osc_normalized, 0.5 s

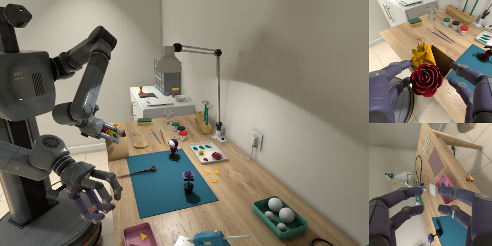R 855 -283 131, 86 2 -50, -50 -1 -86, 29, tips 22 -24 156, 22 24 156, -22 25 157, -22 -25 156. L 485 102 133, -1 76 -64, 100 1 0, 91, tips 22 55 176, 22 -55 176, -22 -55 176, -22 55 176. Camera 1266 -674 599, -41 84 -36, 90 44 1

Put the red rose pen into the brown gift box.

[0.000, 0.000, 0.000, 0.000, 0.000, 0.000, 0.61, 0.000, 0.000, 0.000, 0.000, 0.000, 0.000, 0.000, 0.000, 0.000, 0.000, 0.000, 0.000, 0.000, -0.216, 0.160, 0.000, 0.000, 0.000, -0.21, 0.000, 0.000, 0.000, 0.000, 0.000, 0.000, 0.000, 0.000, 0.000, 0.000, 0.000, 0.000]
